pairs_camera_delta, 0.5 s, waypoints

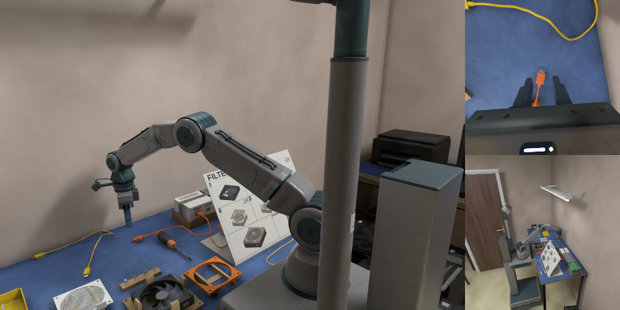R -366 233 1123, 3 96 28, -35 -25 90, 33. Base. Camera 612, -3 -96 -28

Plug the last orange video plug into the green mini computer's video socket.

position x=+27 y=+52 z=+18 rotation rx=+5.4 ry=+22.3 rz=-18.3 | base forward=+0 left=+0 turn_left=+0.0
